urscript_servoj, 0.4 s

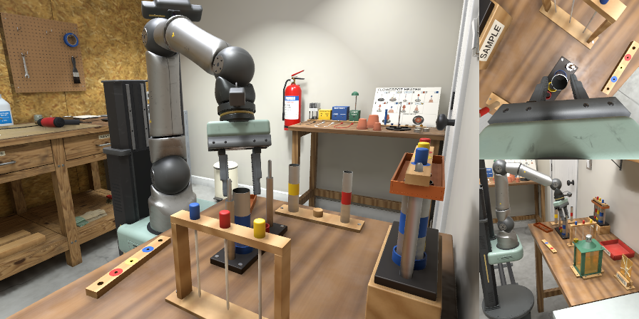R joints 29 -6 6 117 -10 52 33, 411 -187 131, 21 -25 -95, -77 -64 0, 44. Torso joints 347. Camera 691 -622 312, -53 81 -24, 84 54 -2
servoj([0.5064, -0.0976, 0.1134, 2.0440, -0.1775, 0.9054, 0.5737])
rq_move(153)
set_torso([0.347])

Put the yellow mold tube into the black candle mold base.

servoj([0.5006, -0.1519, 0.1946, 1.9741, -0.1759, 1.0444, 0.6611])
